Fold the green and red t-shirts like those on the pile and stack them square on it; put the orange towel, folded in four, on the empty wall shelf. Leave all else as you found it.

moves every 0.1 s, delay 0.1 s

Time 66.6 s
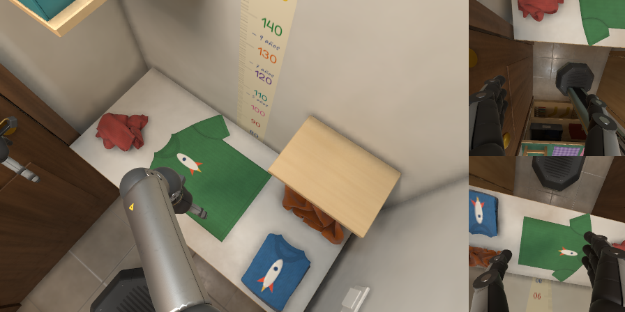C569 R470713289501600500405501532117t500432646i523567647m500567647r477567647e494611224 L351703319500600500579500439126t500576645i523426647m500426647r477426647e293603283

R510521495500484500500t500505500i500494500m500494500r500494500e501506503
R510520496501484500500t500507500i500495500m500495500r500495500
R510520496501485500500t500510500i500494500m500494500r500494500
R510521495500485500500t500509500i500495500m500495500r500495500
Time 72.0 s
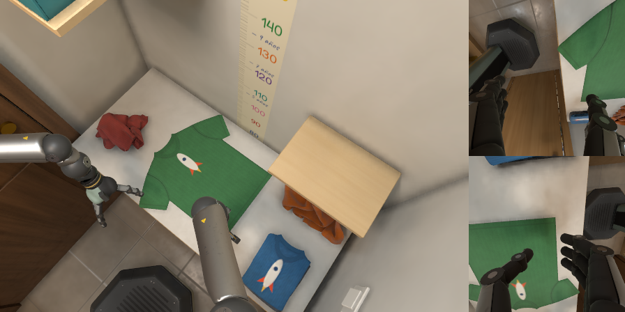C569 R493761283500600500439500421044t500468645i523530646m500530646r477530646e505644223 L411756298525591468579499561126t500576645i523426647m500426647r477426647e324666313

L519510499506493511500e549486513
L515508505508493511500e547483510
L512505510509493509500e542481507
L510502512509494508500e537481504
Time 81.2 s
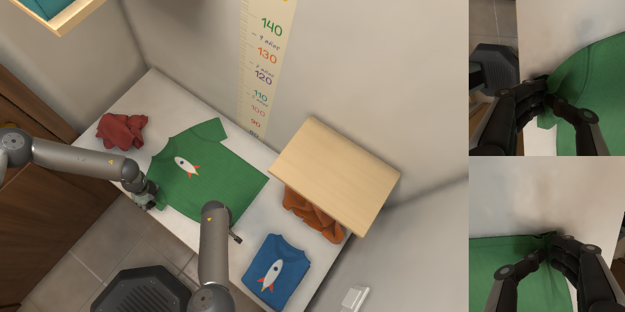C569 R495790284498600498438497421001t500493641i523512644m500512644r477511644e494671227 L425791314498600497561503579000t500504639i523493642m500488644r477492642e372667315

R500500498m500490497 L499500498i500504500m500512497r500504500
Rt500517490i500493497m500487496r500492497 Lt500485492i500504499m500514496r500505499
Rt500517490i500494498m500486495r500493497 Li500504499m500515495
Rt500517490m500485495 Lt500483490i500505498m500517494r500505498
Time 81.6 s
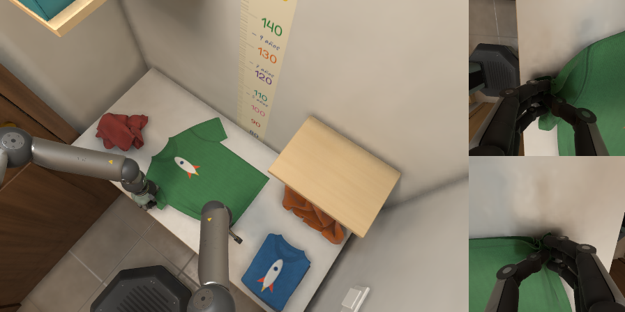C569 R495790284498600498438497421000t500496640i523504642m500513645r477504642e494671227 L425790314498600497561503579000t500503639i523498642m500487645r477497642e372667315

Rt500517490m500484495r500495499
Rt500517490i500497500m500483495r500495499
Lm500518494r500503499
R499501497t500518489m500482494r500495498 Lt500483489
R499501497i500498499m500481494r500495498
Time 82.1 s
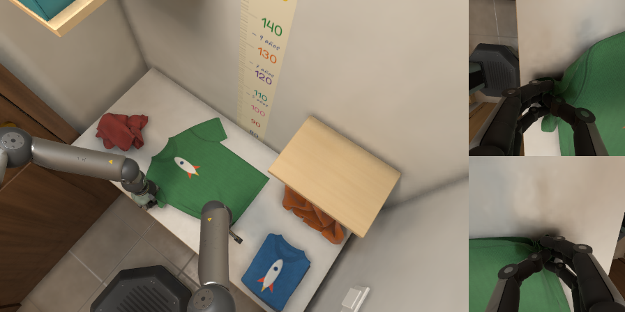C569 R495790284498600498438497421000t500497640i523499641m500514646r477501642e494671227 L425790314498600497561503579000t500502640i523501641m500486646r477501641e372667315

Ri500498499 Li500503499
Rt500519488i500498499r500495498 L499501498m500519493
Li500502500r500503499
Ri500498500m500480493
Lt500483490
R498499497t500519488 L499496499m500520493
R497495496i500498499r500495498 L499490499e502492502
R496489494t500518488m500479492 L500482499i500502499m500521492r500503499
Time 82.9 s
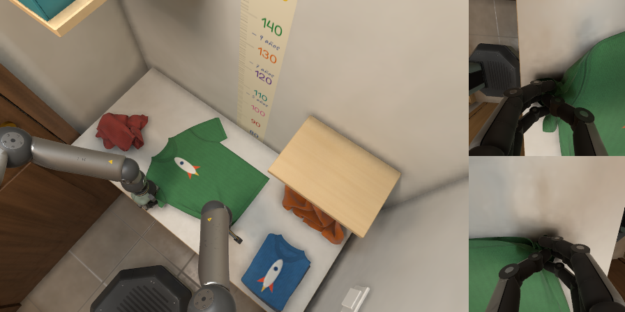C569 R495790284498600498439497421000t500498640i523497641m500514647r477499642e494670227 L425790314498600497561503579000t500500639i523503641m500485646r477502641e372666315

R494485493t500514491i500498499m500477490r500496498 L500476499t500485490m500523492
R494482494t500513492 L500473500r500503499
R494482493 L500472499i500502500r500503499
R496482494t500513491i500499500r500497499 L500472499t500486491m500524490r500503499
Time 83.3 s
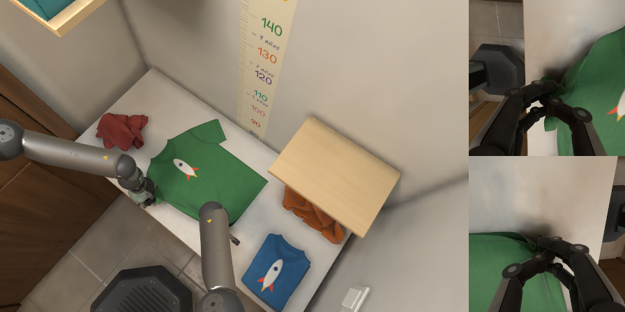C569 R493784282498600498439497421000t500504638i523495640m500515648r477496641e499666225 L425781314498600498561503579000t500497638i523504640m500485648r477503641e369660317

R496483494500500499500t500514491i500499500m500476490 L500473500501500500500
R496482494501500499500 L501473500t500486491r500503499
R495483494i500499500m500475490r500496499 L500473500i500501499
R496482494r500496498 L500472500t500485490m500525490
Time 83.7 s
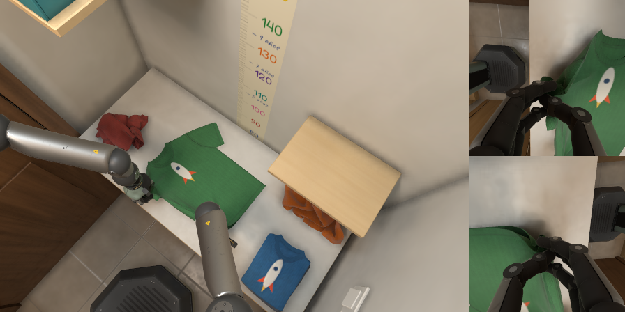C569 R491777280499600498439498421000t500504638i523494640m500516649r477496641e504660223 L425769314498600498561502579000t500497638i523506640m500484648r477504641e366653319

R496482494t500514490i500498500m500474489 L500473499501500499500
R497482494t500515490r500496498 L500473500i500501500r500502499
R496483494501500499500 L500473500e498482501
R496482495 L501473500m500526489
